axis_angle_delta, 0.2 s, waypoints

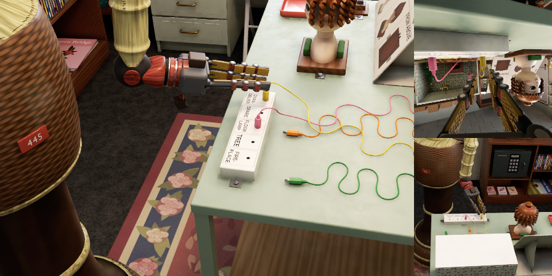R 357 461 86, 71 67 -23, -69 73 1, 26. Camera 905 -325 723, -52 57 -64, 77 63 -7

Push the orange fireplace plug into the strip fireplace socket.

position: 0.8 -0.2 2.2; rotation: -0.63 0.78 0.05 8.2
